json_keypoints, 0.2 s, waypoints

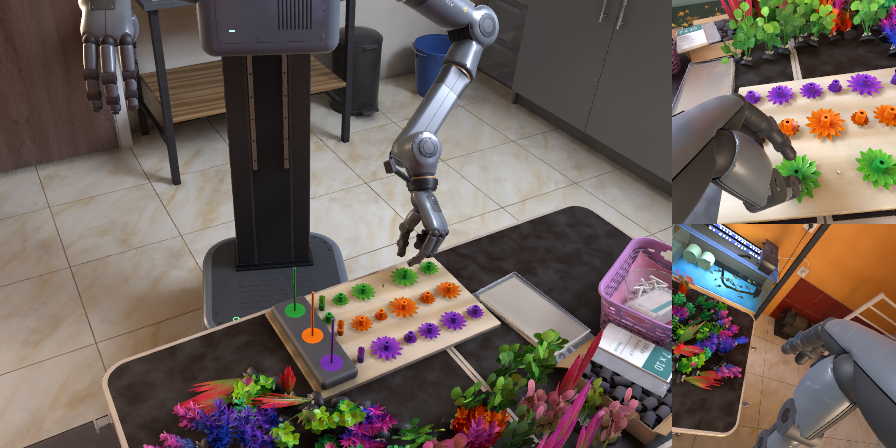R 500 -234 514, 0 0 -100, 100 0 0, 96, tips 17 -13 122, 29 106 123, 6 107 125, -18 107 121. L 402 254 65, 16 -43 -89, -82 -56 13, 7, tips 17 -30 124, 25 -63 125, 6 -44 75, -13 -40 67. Camera 1417 -82 929, -79 14 -60, 15 99 3
{"right": {"points": [499.9, -233.8, 634.4, 441.9, -233.8, 514.4, 557.9, -233.8, 514.4], "thumb": [16.9, -12.7, 121.9], "index": [29.1, 106.0, 123.5], "middle": [5.6, 107.0, 124.6], "ring": [-18.0, 106.8, 121.1]}, "left": {"points": [383.3, 306.0, 171.1, 391.4, 246.3, 66.4, 413.3, 261.4, 62.9], "thumb": [17.0, -29.8, 123.6], "index": [24.9, -62.5, 124.7], "middle": [5.6, -43.7, 74.7], "ring": [-13.1, -40.2, 67.3]}}

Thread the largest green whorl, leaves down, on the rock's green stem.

{"right": {"points": [500.4, -233.6, 634.3, 442.3, -233.7, 514.3, 558.3, -233.7, 514.2]}, "left": {"points": [391.0, 305.6, 153.0, 399.0, 245.8, 48.3, 421.2, 261.1, 44.8], "thumb": [17.0, -29.9, 123.6], "index": [24.9, -63.0, 124.8], "middle": [5.6, -43.7, 74.6], "ring": [-13.1, -39.8, 67.0]}}
